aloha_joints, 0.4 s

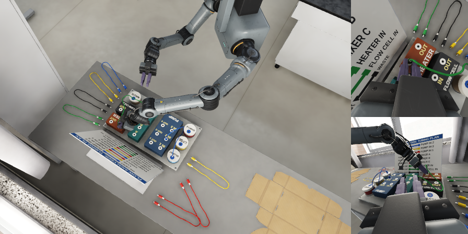R joints 33 -8 -23 85 -45 -16 25, 589 190 925, 40 92 0, 92 -40 0, 20. L joints 98 39 -108 52 -47 17 89, 764 368 838, 54 -24 -81, -40 -92 0, 11. Torso joints 218. Base. Camera 678 1012 2249, -14 -40 -91, -97 24 4
[1.711, 0.687, -1.885, 0.909, -0.814, 0.299, 1.549, 0.12, 0.580, -0.133, -0.402, 1.487, -0.787, -0.283, 0.429, 0.21, 0.218, 0.000, 0.000, 0.000]

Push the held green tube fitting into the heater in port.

[1.691, 0.693, -1.887, 0.913, -0.808, 0.290, 1.545, 0.00, 0.576, -0.132, -0.403, 1.492, -0.787, -0.286, 0.431, 0.21, 0.218, 0.000, 0.000, 0.000]
